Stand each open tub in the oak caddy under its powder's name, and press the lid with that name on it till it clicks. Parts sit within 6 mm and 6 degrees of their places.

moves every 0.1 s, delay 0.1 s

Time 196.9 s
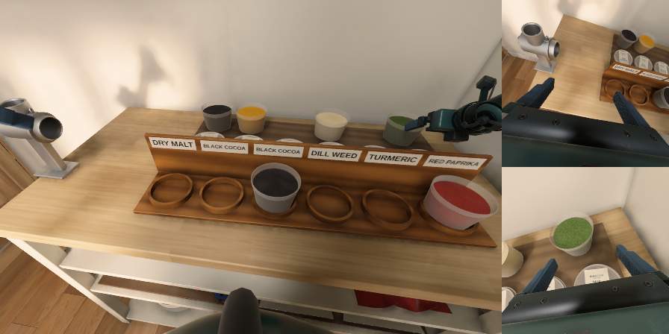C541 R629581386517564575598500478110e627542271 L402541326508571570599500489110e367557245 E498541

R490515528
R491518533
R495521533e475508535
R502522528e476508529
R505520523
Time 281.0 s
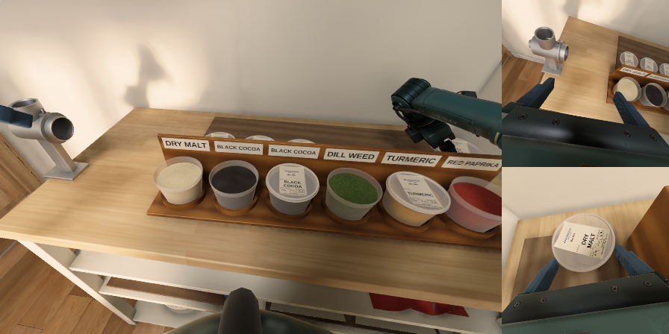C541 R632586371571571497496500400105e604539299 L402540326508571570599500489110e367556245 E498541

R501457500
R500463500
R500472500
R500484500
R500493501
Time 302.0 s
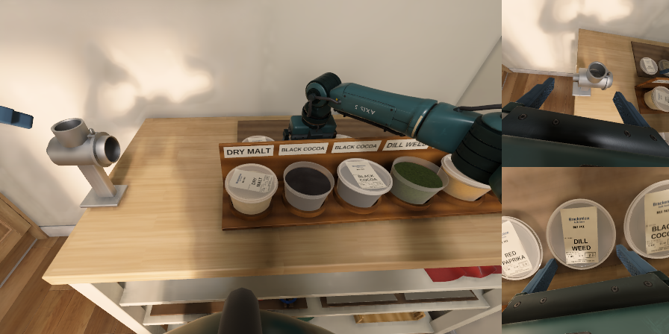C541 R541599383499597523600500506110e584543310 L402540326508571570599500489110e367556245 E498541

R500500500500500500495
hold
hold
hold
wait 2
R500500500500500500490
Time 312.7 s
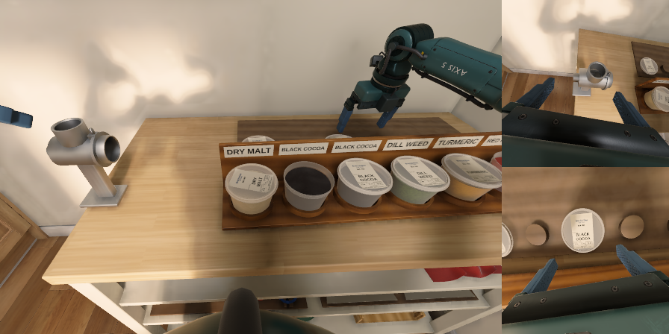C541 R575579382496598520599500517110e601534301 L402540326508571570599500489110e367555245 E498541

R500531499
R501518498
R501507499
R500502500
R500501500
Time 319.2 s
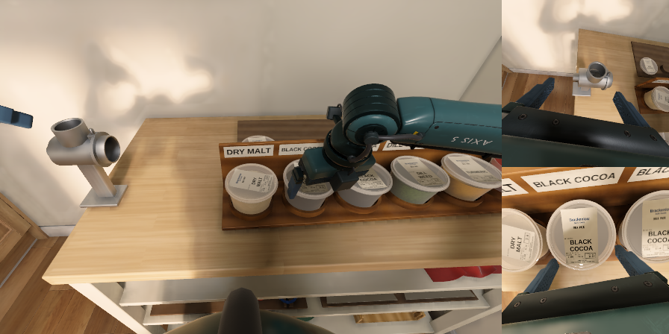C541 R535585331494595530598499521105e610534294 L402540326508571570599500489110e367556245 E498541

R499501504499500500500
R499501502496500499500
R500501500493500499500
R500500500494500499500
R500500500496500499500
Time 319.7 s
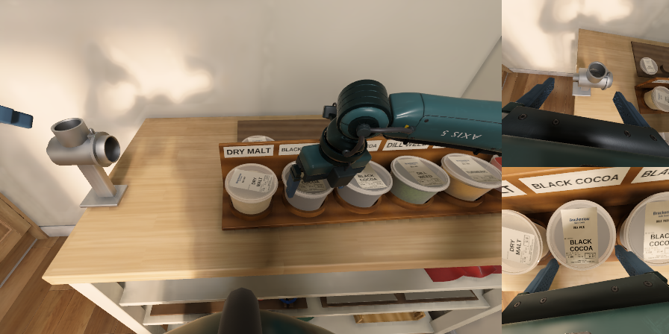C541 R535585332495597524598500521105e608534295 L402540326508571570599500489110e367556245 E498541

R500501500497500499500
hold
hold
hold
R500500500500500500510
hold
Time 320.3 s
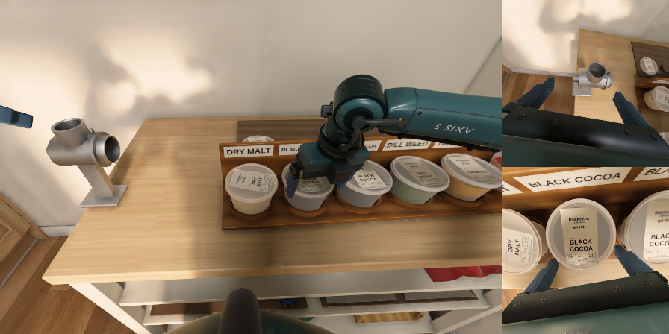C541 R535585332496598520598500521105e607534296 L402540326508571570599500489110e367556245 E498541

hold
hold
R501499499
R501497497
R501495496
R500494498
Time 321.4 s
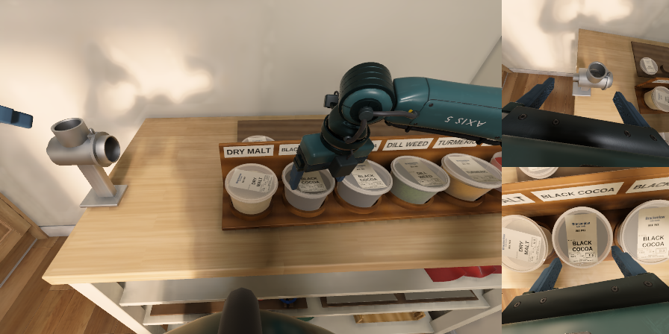C541 R534580334494596526598500521088e608532295 L402540326508571570599500489110e367556245 E498541

R498496512511500502460e504502497
R497499511511500502460e503504498
R497501510510500503460
R498503508510500503466
R499505506510500502500
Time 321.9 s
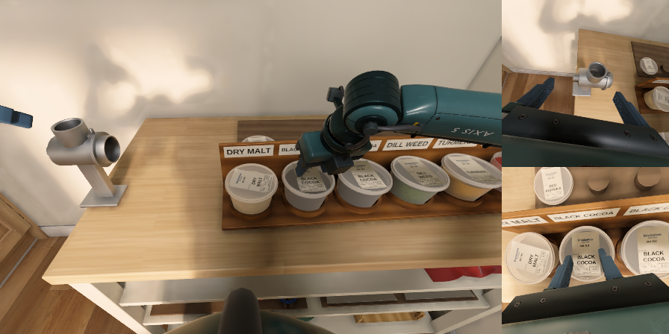C541 R533578340490589545598500521043e610532294 L402540326508571570599500489110e367556245 E498541

R499507505508500502500
R499508503506500502500
R500510501
R500512501
R500513500
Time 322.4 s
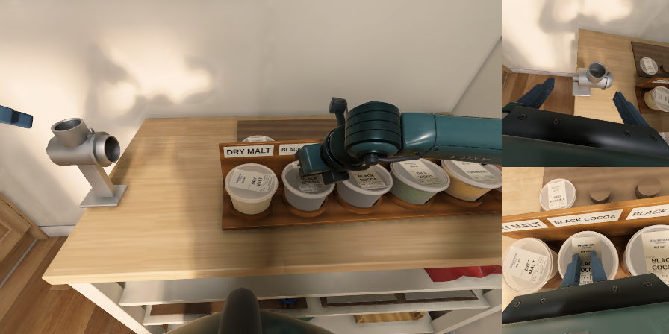C541 R533582343488582556598500521018e611536292 L402540326508571570599500489110e367556245 E498541

R500516500
R500518500
hold
hold
R500508501497500499500
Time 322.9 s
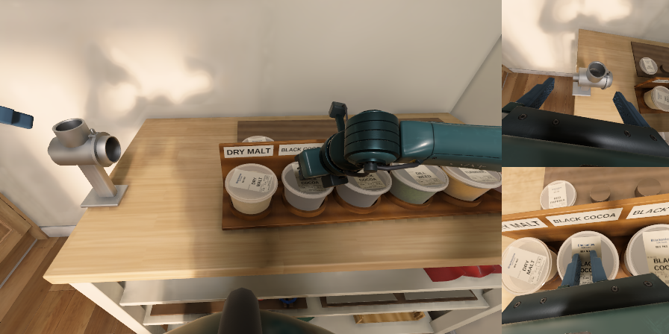C541 R533583343487580558598500521018e612537293 L402540327508570571599500489110e367556246 E498541

R500497501497500499540
R500479500498500500540
R499462501499500500540e498479500
R494460508497502499540
R487467519495503499540
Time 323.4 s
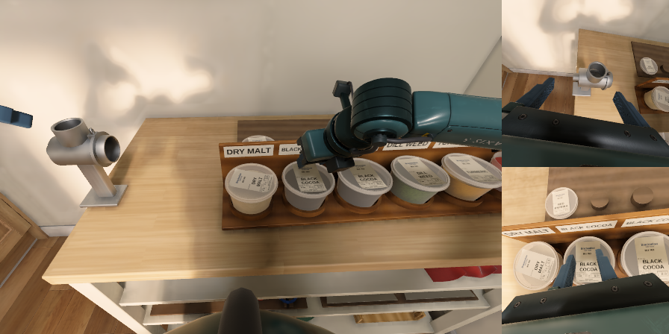C541 R532572343488582556598500521043e611533292 L402540326508571570599500489110e367556245 E498541

R481481529492505499540
R477493537491506499540
R475500540491506499540
R475503540491506499536
R475508538491506499500
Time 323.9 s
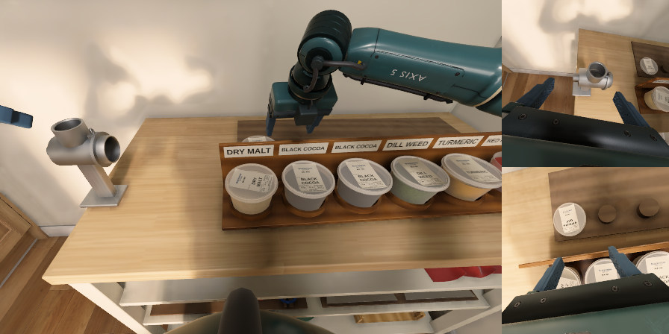C541 R521565361494590542599501511088e593526305 L402540326508571570599500489110e367555245 E498541

R476515537491506499500
R478524535492506499500
R481532531494505499500
R486539522496503499500
R490543513497502500500
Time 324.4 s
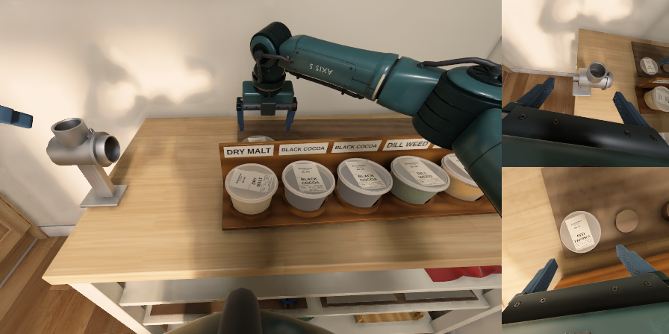C541 R509577379499596528600500501110e566530314 L402540326508571570599500489110e367556245 E498541

R495540506
R499532500
R501519498
R501507499
R500502500
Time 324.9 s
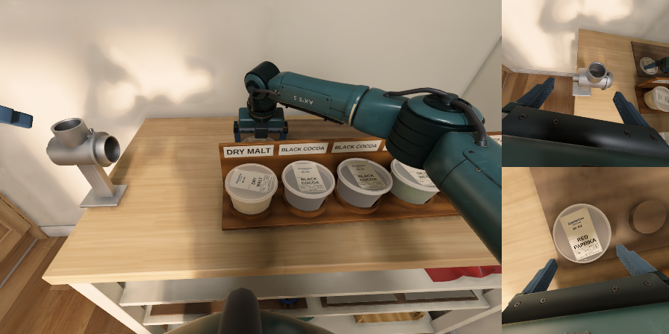C541 R507593381500597526600501499110e561539315 L402540326508571570599500489110e367556245 E498541

hold
hold
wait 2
R499507499500501499500
R499514498
R499515501
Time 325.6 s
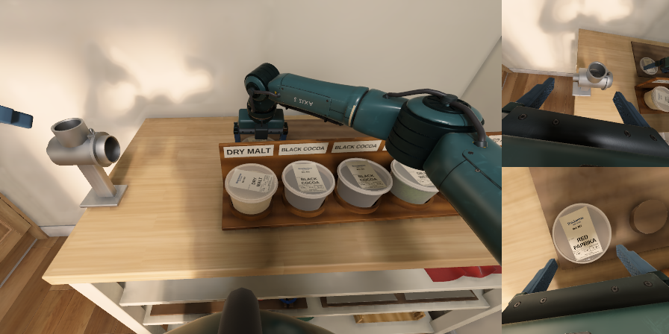C541 R507594381500597526600500499110e560540315 L402540326508571570599500489110e367556245 E498541

R501512505
R500508504
R500503502
hold
hold
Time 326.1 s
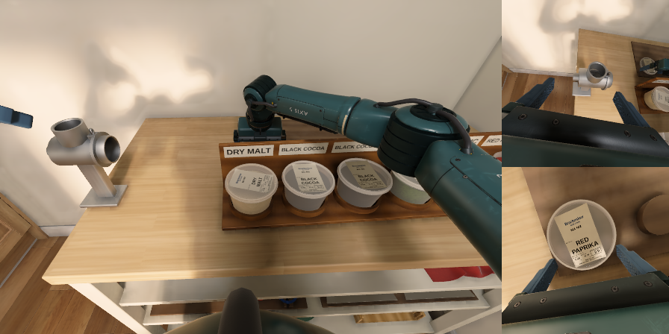C541 R507600382501597526600500498110e559543315 L402540326508571570599500489110e367556245 E498541

R500500500500500500495
hold
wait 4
R500500500500500500490
hold
hold
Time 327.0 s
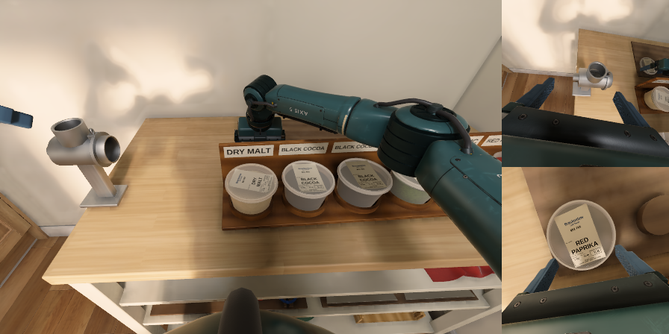C541 R507600383501597526600500498106e559543315 L402540326508571570599500489110e367556245 E498541

hold
R500494500
R500483500
R501469501
R503457501
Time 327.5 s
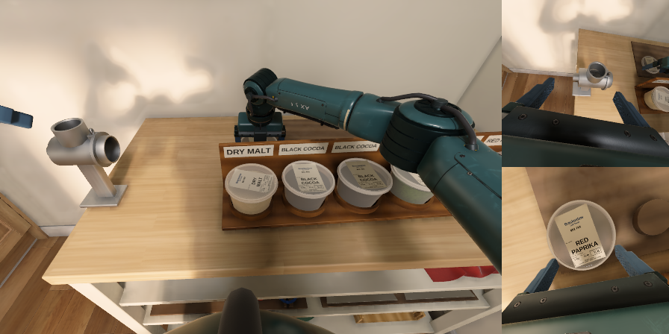C541 R507594382501597526600500498105e559541315 L402540326508571570599500489110e367556245 E498541

R511453499
R525457496501501500500
R537467492502501500500
R545478488502501500500
R549484486502501500500
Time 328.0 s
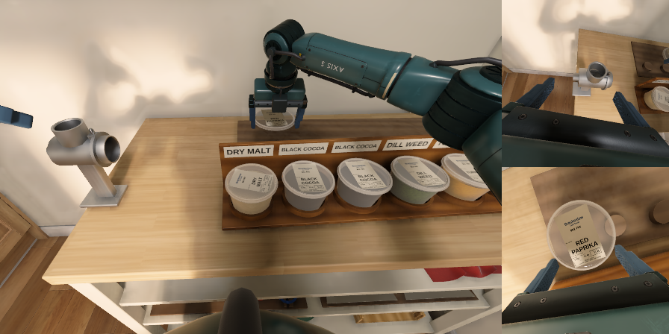C541 R519573380501596529600500498105e569530313 L402540326508571570599500489110e367556245 E498541

R550487485502501500500e550493482
R551489485502501500500e547493479
R551490486502501500500
R552493486502500499500
R551495485502500499500
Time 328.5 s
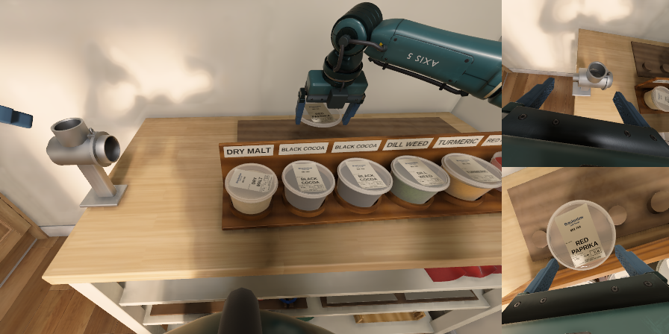C541 R547566372501594533600500496105e596527303 L402540326508571570599500489110e367556245 E498541

R552498485503501500500
R552499485503501500500
R552500485502501500500
R551500485502501500500
R552500485502501500500
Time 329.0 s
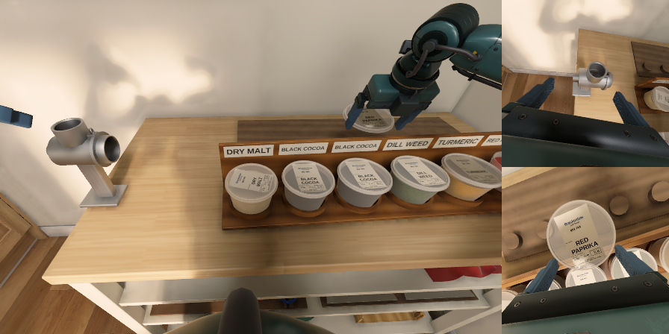C541 R575565363502592538600500495105e617530286 L402540326508571570599500489110e367555245 E498541

R551500486502501499500
R551500486503501499500
R551499485503501500500
R552499485503501500500
R552500485502501500500
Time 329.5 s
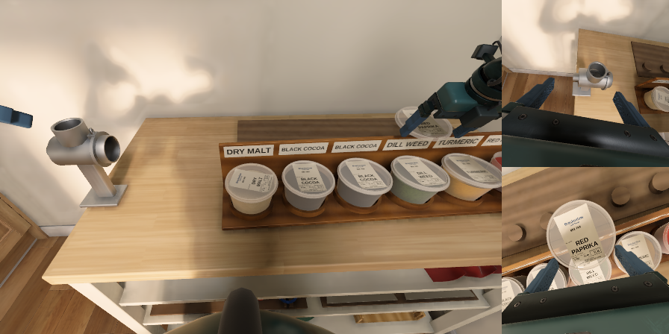C541 R604565355503590543600500493105e629534266 L402540326508571570599500489110e367556245 E498541

R551500485502501500500
R552500485503501500500
R552500485503501499500
R552499485503501499500
R551500485503501500500
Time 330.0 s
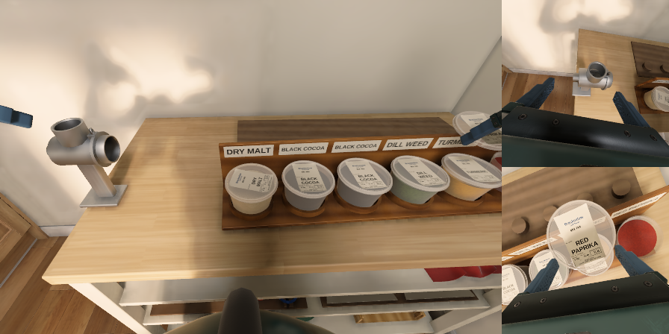C541 R632565346504588548600500492105e633537250 L402540326508571570599500489110e367555245 E498541

R551503486503501500500
R550509486502501500500
R548516487502501500500
R538523491502501499500
R523527498502501499500
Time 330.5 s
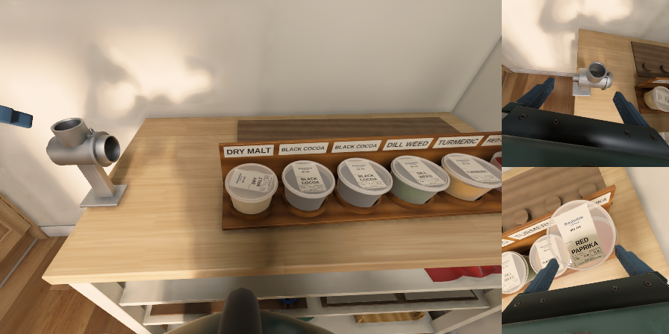C541 R659570339505585552600500490105e634538241 L402540326508571570599500489110e367555245 E498541

R510523502
R503512502
R500503501
hold
hold
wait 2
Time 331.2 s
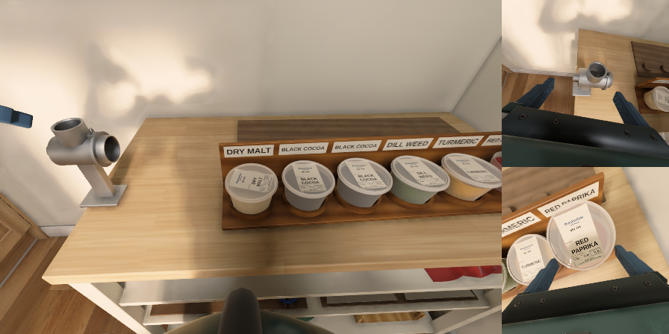C541 R664578339506585553599500490105e634539240 L402540326508571570599500489110e367555245 E498541

hold
R501504502496500500500
R501509503492500501500
R501512503491500501500
R501513501492500500500
R501511500495500500500
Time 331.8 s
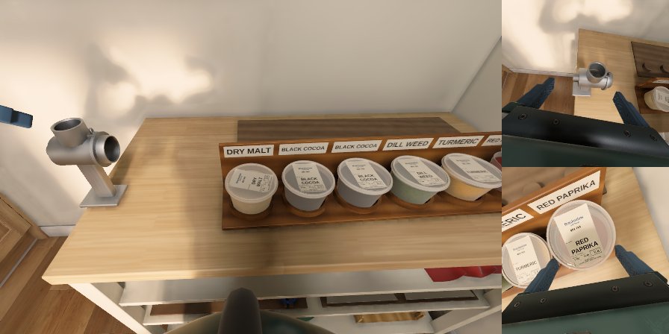C541 R664582340505590544599500490105e634539246 L402540326508571570599500489110e367555245 E498541

R500509500
R500505501
R500503502
R500502504
R500502504499500500500
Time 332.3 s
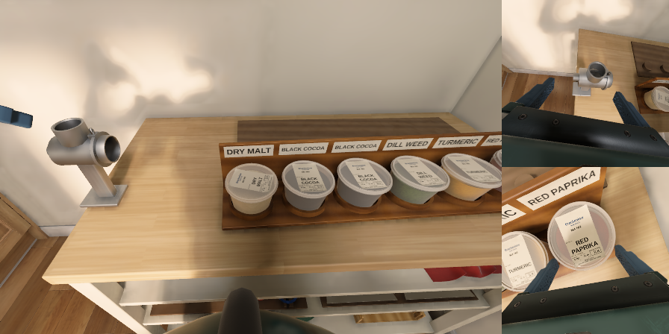C541 R664584340505591541599499490105e633539249 L402540326508571570599500489110e367555245 E498541

R500501503496500500500
R500500500493500500500
R500500500493500501500
R500500500495500501500
hold
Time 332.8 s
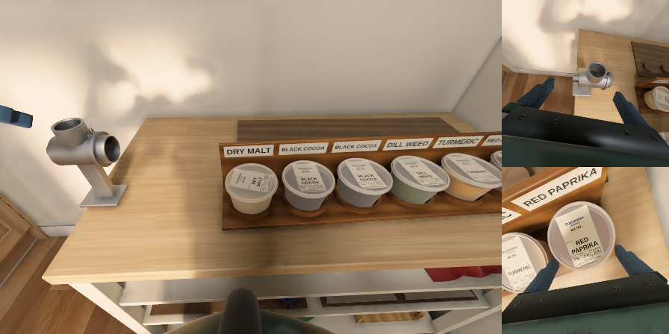C541 R664585341504595532599500490105e632539254 L402540326508571570599500489110e367555245 E498541

hold
R500501500499500500510
hold
hold
hold
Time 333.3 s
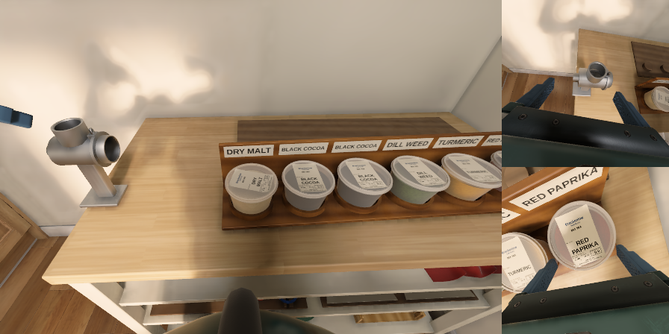C541 R664585341504595530599499490110e632539256 L402540326508571570599500489110e367555245 E498541

hold
R500498498
R500496496
R500493497
R500490500501500500460
R500488506503500500460
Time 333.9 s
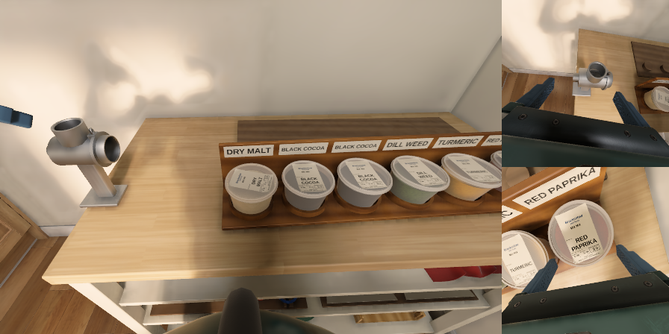C541 R664583340504595531599499490110e632539255 L402540326508571570599500489110e367555245 E498541

R500488511505500500460
R500490513506500499460
R501493512507500499460
R502496512508500499460
R502498511508500500460
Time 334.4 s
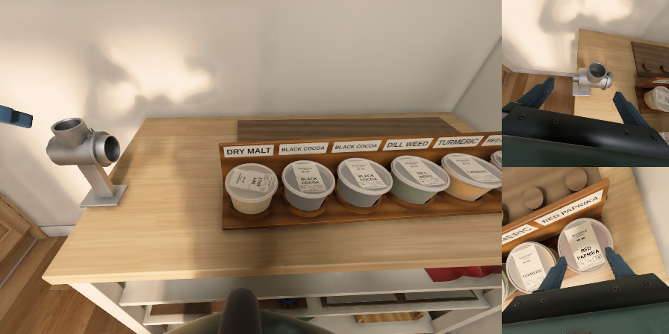C541 R664578346505591541599499490067e632538256 L402540326508571570599500489110e367555245 E498541

R501501511508500500460
R501503510508500499465
R500505508507500499500
R500506506507500500500
R500508504505500500500
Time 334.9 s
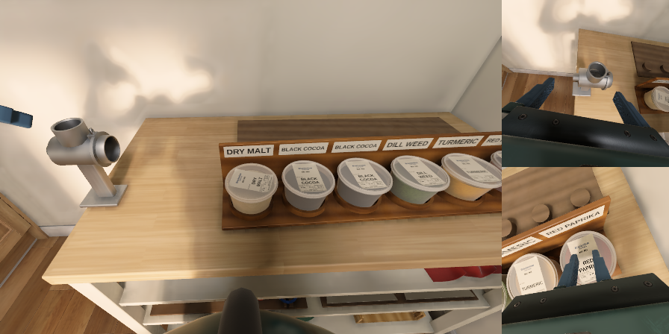C541 R665579351506585553599500489022e633539254 L402540326508571570599500489110e367555245 E498541

R501509502503500500500
R500511501502500500500
R500512500
R500514499
R500517499
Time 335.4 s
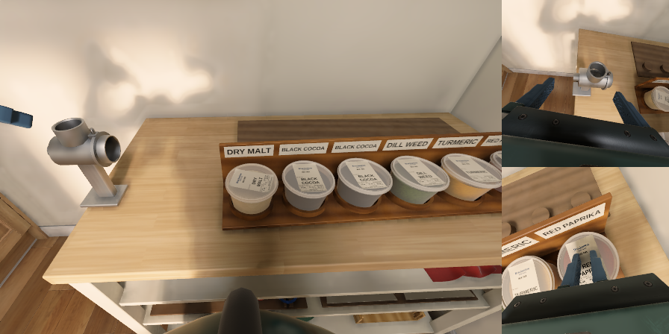C541 R666582352506581558599500489018e633540252 L402540326508570570599500489110e368556246 E498541

R500518499
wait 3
R500518500
hold
hold
R500509500
R499498500496499500540
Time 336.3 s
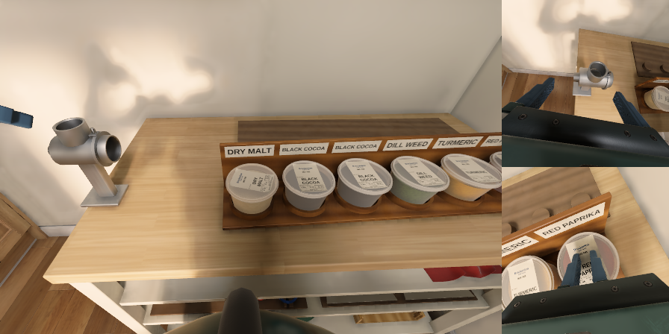C541 R666582352507580560599500489018e634540251 L402540326508570570599500489110e368556246 E498541

R499482499497499500540
R496465498499500500540
R486460495501499500540
R475464493501498500540
R465472491501497500540
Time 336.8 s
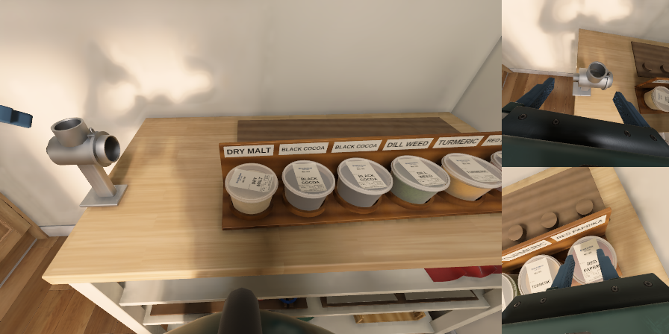C541 R662570351506582558600500491046e633538250 L402540326508571570599500489110e367555245 E498541

R458481491502497501540
R455486491502497501540
R457488492502496501537
R465490493502497500500
R475493495501498500500
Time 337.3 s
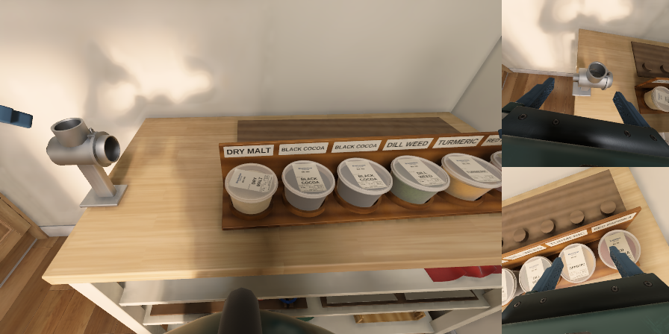C541 R640559346502579561600500496091e634538241 L402540326508571570599500489110e367555245 E498541

R487497498
R496500500500499501500
hold
hold
hold
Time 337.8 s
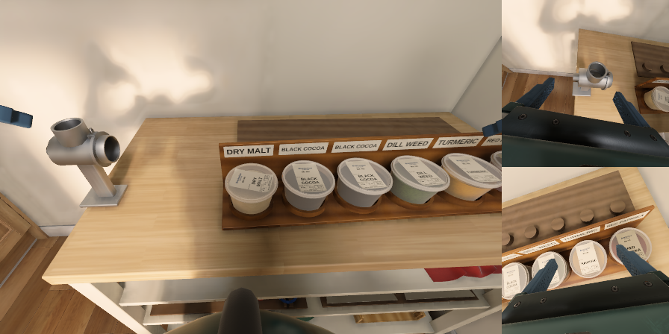C541 R634557345501579562600501498110e634538240 L402540326508571570599500489110e367555245 E498541

hold
hold
hold
hold
hold
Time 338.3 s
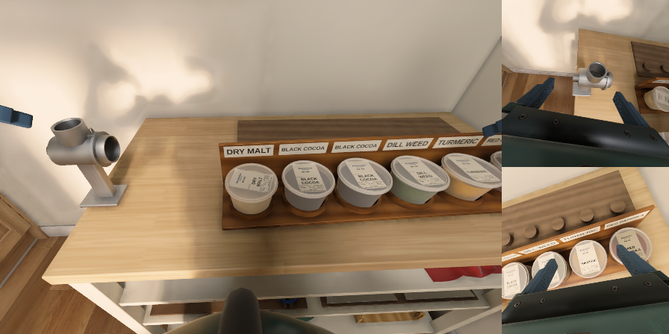C541 R634557345501579562600501498110e634538240 L402540326508571570599500489110e367555245 E498541

hold
hold
hold
hold
hold
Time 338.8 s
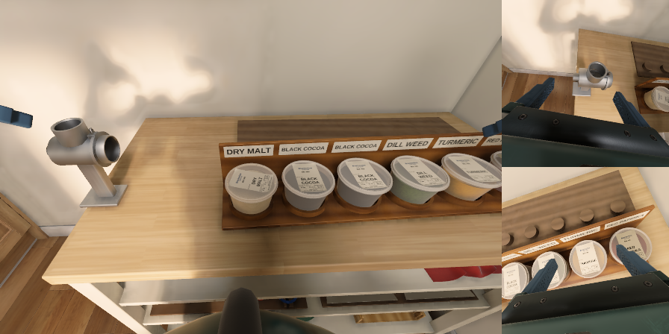C541 R634557345501579562600501498110e634538240 L402540326508571570599500489110e367555245 E498541

done
